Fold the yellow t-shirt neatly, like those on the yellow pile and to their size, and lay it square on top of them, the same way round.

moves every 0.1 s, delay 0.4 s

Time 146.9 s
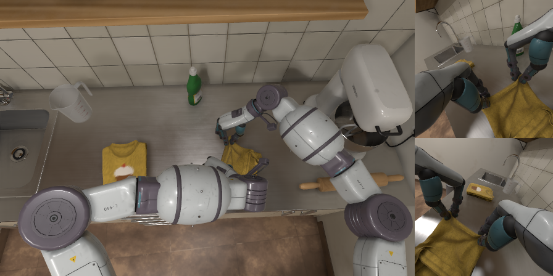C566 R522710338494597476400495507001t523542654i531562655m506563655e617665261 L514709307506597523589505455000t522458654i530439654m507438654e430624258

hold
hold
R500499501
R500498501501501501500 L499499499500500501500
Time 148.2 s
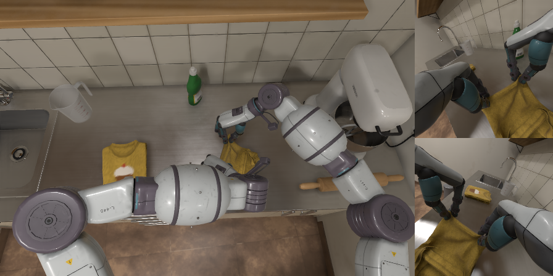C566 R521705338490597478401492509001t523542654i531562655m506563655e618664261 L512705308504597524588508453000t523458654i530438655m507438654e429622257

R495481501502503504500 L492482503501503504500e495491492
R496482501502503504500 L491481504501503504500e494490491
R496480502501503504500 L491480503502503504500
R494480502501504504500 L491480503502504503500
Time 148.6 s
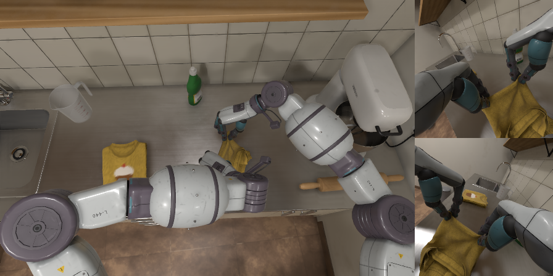C566 R519697338484597480402487513001t523542654i531562655m506564655e620661260 L509697308500597526585513449000t523458654i530438655m507438654e427618254

R494480501501504503500t502532488i497480491m501489494 L490481504501504503500
R494480501502505503500t501528490i498483493m501490495 L489480504501504503500
R493480502502505503500t501526491i497484493m501491495e504489498 L489480504502505503500t502468488i498520491m499510495e488492487
R493480503501505503500t500522493i495488495m500492496 L489480504502505502500t501471489i499518492m499509495e486493486
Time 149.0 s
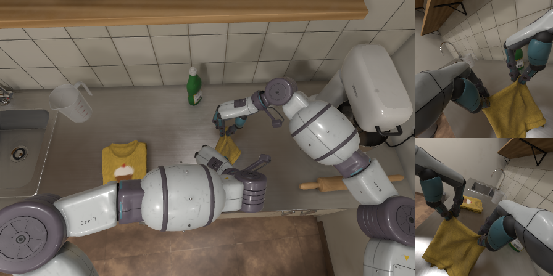C566 R516689339478596483403481518001t523542654i531562655m506564655e622659260 L505689310496596528582519445000t523458654i530438655m507438654e424614250

R493479503501505502500t501525492i495488495m500491496 L488479505502505502500t501476492i498515494m500508497
R493481503502505502500t503522493i500488495m500492496 L487481505501505503500t502473490i500518492m501508496e483505490
R493482504502505503500t503526491i499486494m501491495 L486482505501505503500t503470489i503520492m501509496e481513493
R493484504502505503500t503529490i499484493m502490495 L486484506502505502500t503467487i502522490m501510494
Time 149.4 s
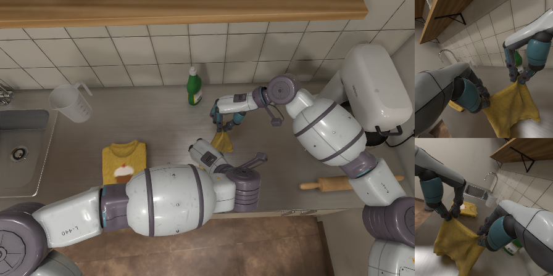C566 R513680340473595486406477524001t520541654i529561654m506563655e624654259 L500680312494595530577523440000t522458654i529437655m505438654e419611244

R492485504502505503500t504532488i500482492 L486485506502505502500t504465486
R492488503501505503500t505535487i501480491m501489494 L485488505501505503500i500522490e483510491
R492490503501505502500t506536486m501488494 L485490506501505503500m501510495e481518494
R490493504502506502500i499479490 L484493507502506502500e479518491
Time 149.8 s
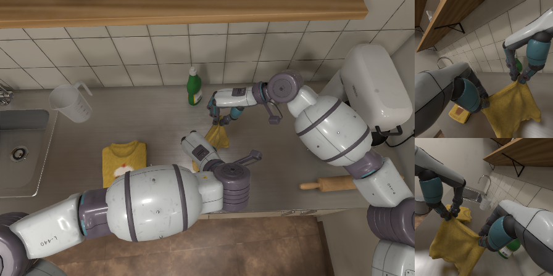C566 R509672341469594491409473531001t519541654i527561654m505563655e624651258 L494672315493594533571527435000t522458654i528438655m505439654e411614240

R488494504502506502500 L482495507502507501500e478519489
R488494503502506501500t504532488i498481492m500488494 L482495507501507501500e477524490
R488493503502506501500t504535486i498479490m499487493 L481494507501506501500e478525490
R487495503501506501500 L480495508502506501500e479525489
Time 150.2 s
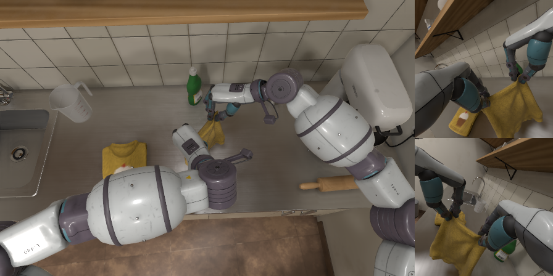C566 R505667343465593495413469537000t521542654i530561654m507564656e624649258 L488667318492593535564531430000t524457654i531438655m505440654e403620236

R486495504501507501500 L480495508502506501500e479521486
R485495504502507502500 L480496508501506501500e480521486
R485496504502506502500 L480496508501506501500e481523487
R486496504501506501500 L480498508502506501500
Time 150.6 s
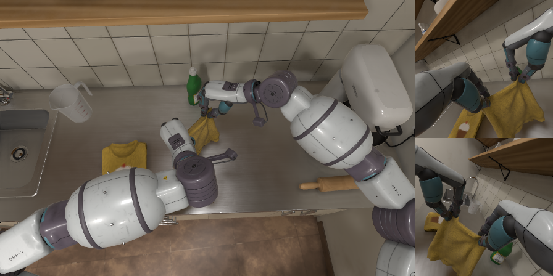C566 R499665344463593500417467545000t520542654i530561655m504563656e623645258 L480664321494593537557534425000t524457654i531438655m505440654e394630232

R487497503501505501500t505532488i499480491m503489494 L480499508502506500500
R488499503502505501500t505534487 L482498507501505500500
R489499503502504501500t505535486i499478490 L484499507501504501500
R491498502501504501500e494489499 L487500506501504501500
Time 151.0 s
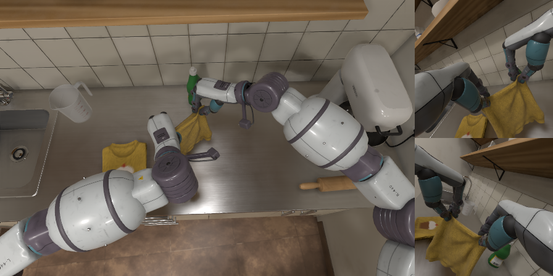C566 R493663346461592505422464552000t520542654i530562655m503562655e620640257 L471663324495592539549536421000t524457654i531438655m505440654e387638226

R493500503e494490499 L489500505501503500500
R494499502501502500500e495494500 L490500503501502500500
R495499501501502500500m503488493e497494499 L492500503500502500500
R497500501e498496499 L496501502
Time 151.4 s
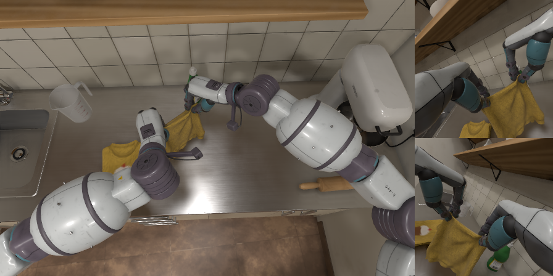C566 R487662347460591509426462556000t519542654i529562655m504563655e617637257 L464662327497591541543538418000t524457654i531437655m505440654e382642220

R499500501500501500500e499497499 L498500501
Rt505535486
L499501500
hold
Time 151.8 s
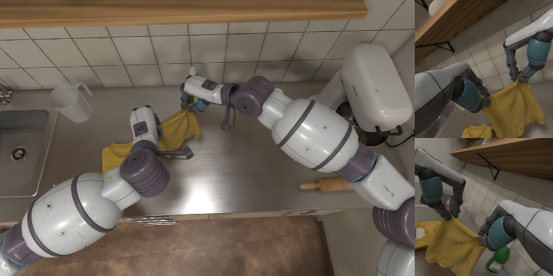C566 R485662348460591511428462558000t520542654i530561655m507563656e615634257 L461662329498591541541538417000t524457654i531437655m505440654e380643218

hold
hold
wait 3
R499500500 L499500500500501500500
L497500500
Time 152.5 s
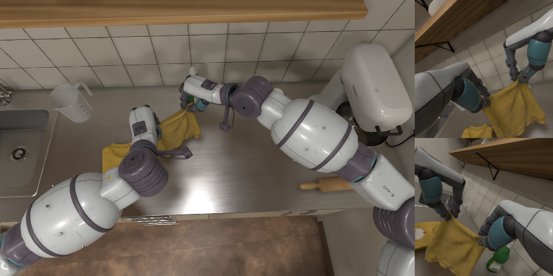C566 R485662348460591511428462558000t520542654i530561655m508563656e615634257 L461662329498591541541538417000t524457654i531437655m505440654e380644218

R497500500500501500500 L495501501
R495500500 L494500501500501500500
R493499500501502500500 L491500502501502500500
R492499500501503500500 L488499503501503500500
R489498500501503500500 L486499503500503500500
R486499501501503500500 L483499503500503500500
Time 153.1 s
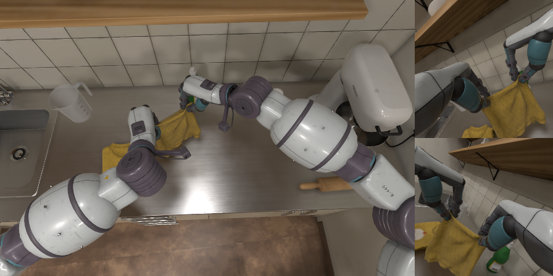C566 R484662348460591511429462559000t520542654i530561655m508563656e614633257 L460662329498591541540538417000t524457654i531437655m505440654e379645217

R484499501501504500500 L481499505501504500500e491507485
R483499501501505500500 L478500506501505500500e490506482
R481498500501505501500 L476499505501505500500
R479499500501505501500 L475500505501505500500
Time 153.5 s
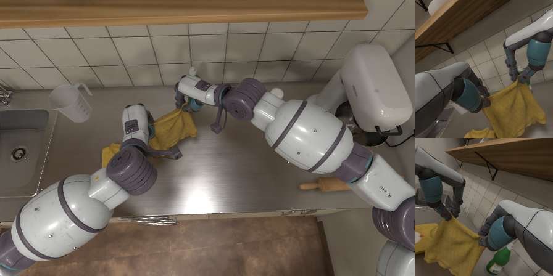C566 R479661348460591514432461561000t520542654i530561655m508563656e610629257 L455661330500591542536539415000t524457654i531437655m505440654e376647212

R479499502501506500500e475477494 L474499507501506500500
R478500502501507500500e472473491 L473500508501506500500
R477499501502506500500 L473500507501506500500
R478499501502506500500e473484494 L473500506502506500500
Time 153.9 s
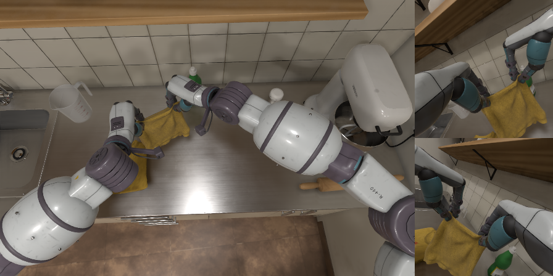C566 R471661348461590517436459566000t520542654i530561654m508563656e603623256 L446661333502590543530540414000t524457654i531437655m505440654e373651205

R478499502501506500500e475491496 L474500507502506500500
R478500501501506500500e477498499 L473501507501506500500
R477501502502506500500e478503501 L473502508501506500500
R477501502502506500500t505532488i499481491m499488494e479507503 L473502508501506500500
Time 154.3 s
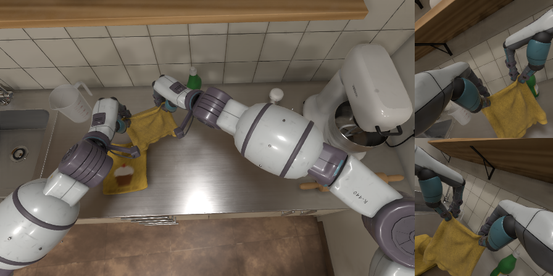C566 R461661349462590522443458570000t520542654i530561654m508563656e591614253 L435661336505590544521542412000t525457654i531437655m505440654e370655199

R476502501502506500500t505534487i499480491e479510504 L473502507501506500500
R476503501502506501500t506535486i499479490m500487493e479512504 L473503507501506500500
R477504501501506500500e479516505 L474505507501505500500
R478503501501505500500e481518505 L475505507501505500500
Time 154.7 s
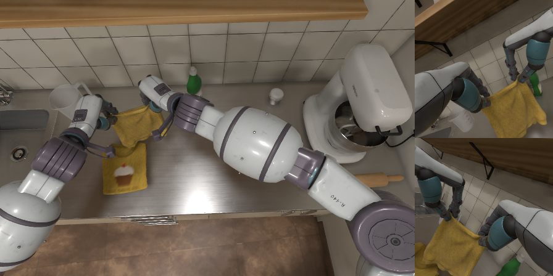C566 R451661349464589527449457575000t519542654i530561654m508563656e581615253 L423661339509589545513543411000t525457654i531437655m505440654e368658194

R479505502501505500500t505532488i499480491m499488494e481519504 L477505507501505500500
R481505502502505500500t505533487m499488493e482519504 L478506507501505500500
R482504501502504500500t506535486i499479490m500487493e483519504 L480505506501504500500
R485504501501504500500t506532488i499480491m501489494e484520504 L482504504501503500500
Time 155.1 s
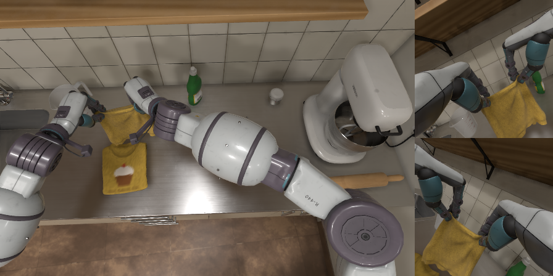C566 R441662350466589531456456578000t519543654i530562655m508563656e571622255 L412662341512589545505545411000t525457654i531437655m505440654e367660191

R487504500501503500500t506533488i499479491m501488494e486515502 L485504503501503500500
R490503501501502500500t506532488i499480491e489511501 L488503503500503500500
R492502500501502500500t506533487i499479491e491510501 L491502503500502500500
R494502500t506535486i498480491e494510501 L493502502
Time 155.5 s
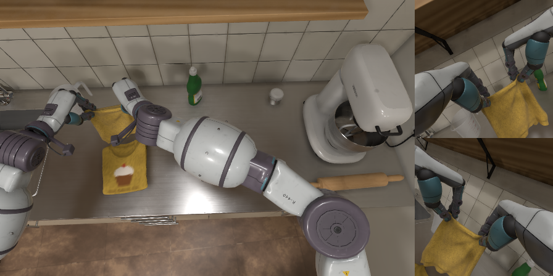C566 R433664350468588534462455581000t519543654i529562655m505563655e563631257 L404664344515588545499546411000t525457654i531437655m505440654e367660190

R496501500t505533488i497482492e495509502 L495502501500501500500
R497500500501501500500t505528490i498485493m502492495e498508501 L497500501
Rt505531489i498483493m503490495
Rt504530489i495486494m502491495 Lt500468488i497521491m502508496
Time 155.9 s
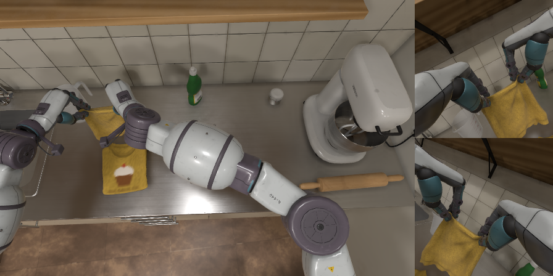C566 R429666351469588536465454582000t519542654i531560654m504562655e559636258 L399665345516588545496546411000t525457654i531437655m505441654e367661190

Rt504531488 Lt499473490i498518492m502506496
Rt505533487i494483492m501489494 Lt500470489i497520492m502508496
Rt505535486 Lt500467487i496521491m501509495
Lt499469489i496519492m501508496
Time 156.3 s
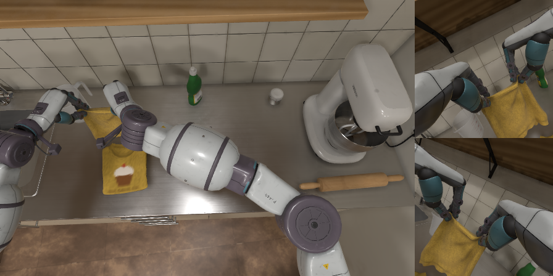C566 R427666351469588537465454582000t520543654i534558654m506562655e558638258 L398666346516588545495546411000t525457654i531437655m505441654e367661191

Ri496481491 Lt500467487i496519491m501508495
Lt501466486i498520490m501509495
Lt501465486i498522490
hold
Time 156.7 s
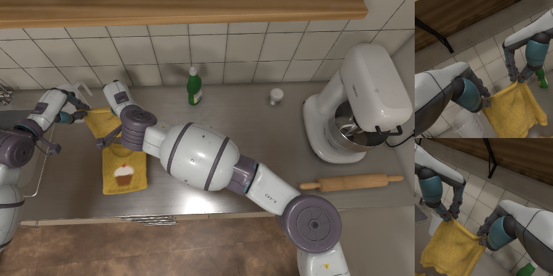C566 R428666351469588537466454582000t519544654i532560654m506561655e558638258 L398666345516588545495546411000t525458654i532439654m506441654e367661191

hold
hold
hold
hold
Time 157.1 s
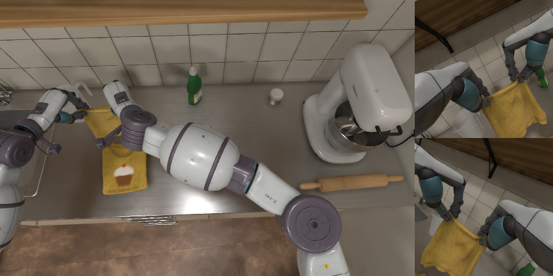C566 R427666351469588537465454582000t519544654i531560654m506562655e558638258 L398666346516588545495546411000t525457654i531437655m507440654e367661191

hold
hold
L499501500
R501501500 L499502500
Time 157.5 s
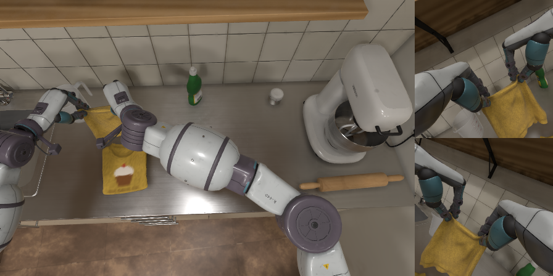C566 R427666351469588537465454582000t519544654i531560654m506562655e558638258 L398666346516588545495546411000t525457654i532437655m507440654e367661191

R500503501 L499503500
R500505501 L499505500
R500506500 L499507500
R500508500499500500500 L499508500
R500510501 L499510500
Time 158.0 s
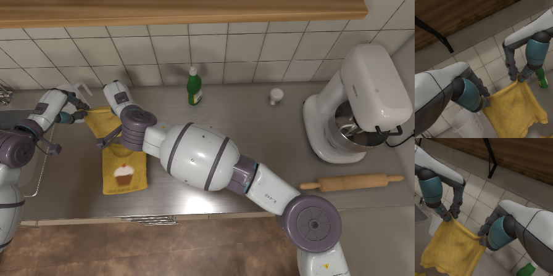C566 R427666351469588537466454582000t519544654i531560654m506562655e558638258 L398666346516588545495546411000t525457654i532437655m507440654e367661191

R500512501 L499512501
R501513500500499500500 L499514501
R501514500 L500516500
R501516500e502514504 L500516499
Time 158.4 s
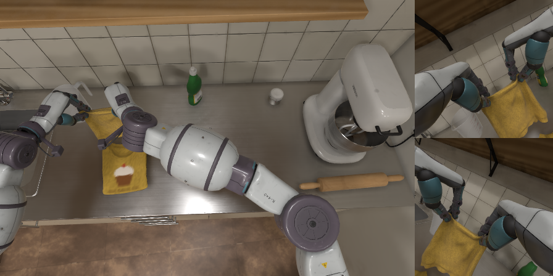C566 R427670351469588536466454582000t519544654i531560654m506561655e558640258 L398670346516588545495546411000t525457654i532437655m507440654e366662190

R500517498e504519504 L500517498
R501518496e506518505 L500518496501500500500
R502518494501500500500e508512504 L500518493
R502516491 L501516491
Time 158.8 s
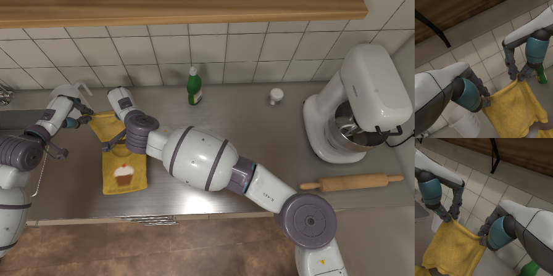C566 R427676351469588536465454582000t519544654i531561654m506561655e559644260 L398676346517588545495546411000t525457654i532437655m507440654e366663189

R502516489501500500500 L501516489501500500500
R502513490 L501514489
R503514489 L501513489
R503512488500500500500 L502512488500501500500
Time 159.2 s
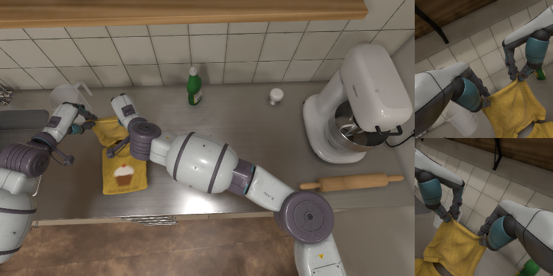C566 R428683348468588537465453581000t519544654i531561654m506561655e562650261 L398684343516587546496547412000t525457654i532437655m507440654e365666185

R503511487 L502511486
R503510485 L502510484501500501500
R503510484501500500500e510508502 L502510483
R503509483e509518503 L502509483
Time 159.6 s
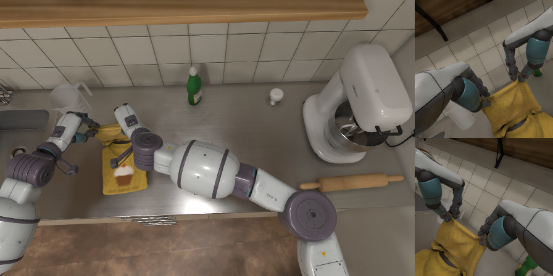C566 R428689343468587538466452581000t519544654i531561654m506561655e566654263 L399690339517587547495548412000t525457654i532437655m507440654e364668180

R503509484 L502509484
R503511485 L502511484
R503509485 L502510484501501500500e499508483
R503509484 L502509484e499509483
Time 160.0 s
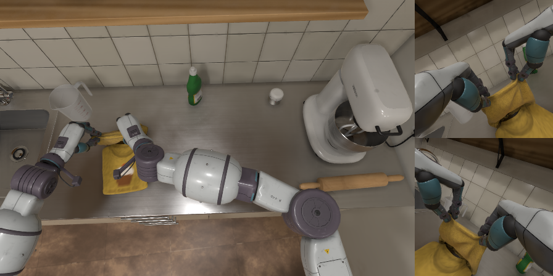C566 R429692338468586539466451580000t519544654i531561654m506561655e569656263 L400693332516586548495549413000t525457654i532437655m507440654e363670175

R503508484 L503509484e499508484
R503509485501500499500 L502510484e500507486
R503510485 L502510484500500500500
R503509485 L502508485
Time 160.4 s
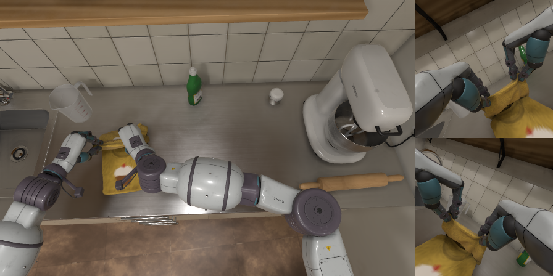C566 R431697330468586539466451580000t519544654i531561654m506561655e573662264 L401698325516586549495550414000t525457654i532437655m507440654e363673166

R503510484 L502510484
R503509485 L502509484
R503509485500500500500e506503500 L502509484
R503509484e505502500 L502509484e500507484
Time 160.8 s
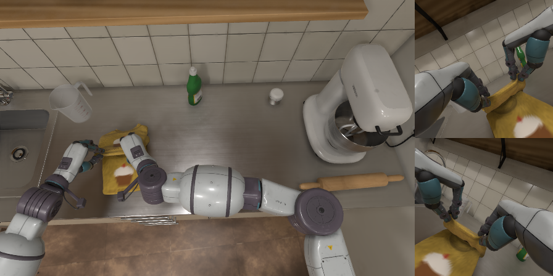C566 R432700324468586540466450580000t519544654i531561654m506561655e574663264 L402701319516586549495550414000t525457654i532437655m507440654e362675161

R503509484e503505501 L503508484501500500500e502509483
R503509485e504516500 L502509484e501508483
R502508485501499500500e505524499 L502509485e501505486
R503508486e504520499 L502509485e501505484
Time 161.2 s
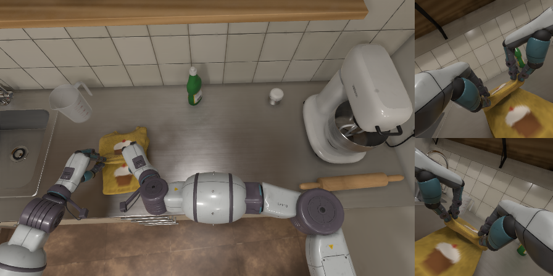C566 R433705316468586540466450580000t519544654i531561654m506561655e577666265 L403706311516586549495550414000t525457654i532437655m507440654e363678153

R503509486 L502508486
R502507487501500499500 L502507487501501500500
R502506488 L502507488
R502506490 L501506490500500500500
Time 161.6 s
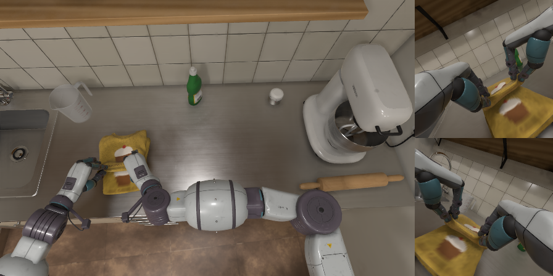C566 R435709310467585541466449579000t519544654i531561654m506561655e579675265 L405710305516585550495551414000t525457654i532437655m507440654e364681146

R502505492500500500500t506531488i498482492m501490495 L501505491
R502504495t506534486i497480490m501489494 L501504493
R501503496 L500503495
R501502497i499479490 L500502497
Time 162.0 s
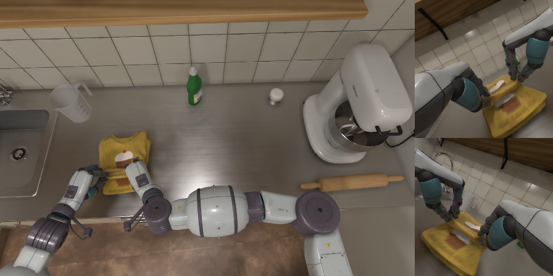C566 R435711305468585542465449578000t519544654i531561654m506561655e580677265 L406712300516585551495552415000t525457654i532437655m507440654e365683140

R501501498e500498500 L500501498
R501501499e500497500
Re500498500
R500500500
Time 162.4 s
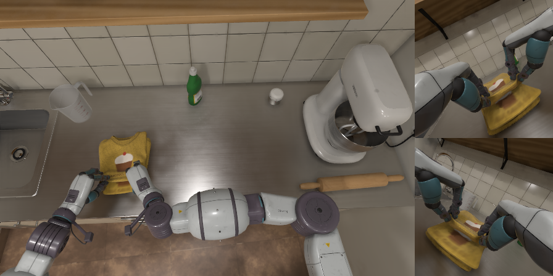C566 R436713303467585542466448579000t519544654i531561655m506562655e580679264 L406714298516585551495552415000t525457654i532437655m507440654e365683138

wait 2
R501500500 L500501499e501506499
R501501499 L500502498e501505498
R500502497 L500503497
R500503495 L500503495
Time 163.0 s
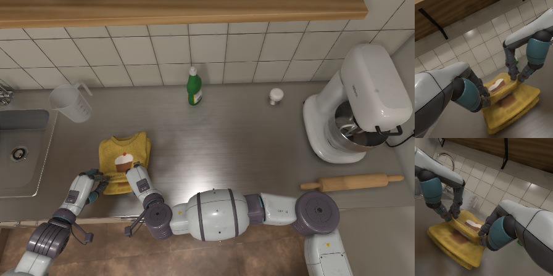C566 R436713302468585542466448579000t519544654i530562655m506562655e580678264 L406714297516585550495552415000t525457654i532437655m507440654e365683138

R501505494 L501504493
R501505493e502513499 L501505493
R501505493e501519498 L501506493
R501506493e500519497 L501506492
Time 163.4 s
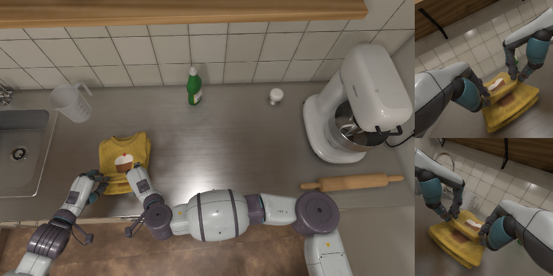C566 R436714301468585542466448579000t519544654i530562655m506562655e580679264 L406715296516585550495552415000t525457654i532437655m507440654e366684136

R501505493 L501505492501500500500
R501505492501500500500 L501506492
R501506492t506531488i499480491m501490494 L501506492
R501506493t506532487m501489494 L501506492
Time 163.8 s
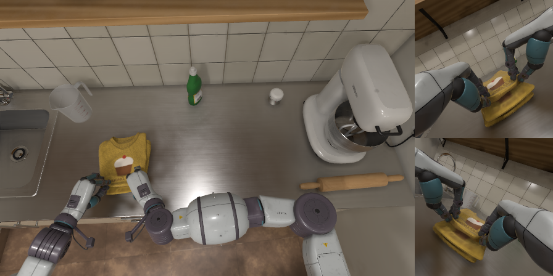C566 R436716298468585541466449579000t519544654i530562655m506562655e580686264 L407717293516585551495552415000t525457654i532437655m507440654e366686133

R502506494501500500500t506533486i499478490 L501506493501500501500
R501505494 L501505494
R501505496 L500506496
R500504498 L500506498
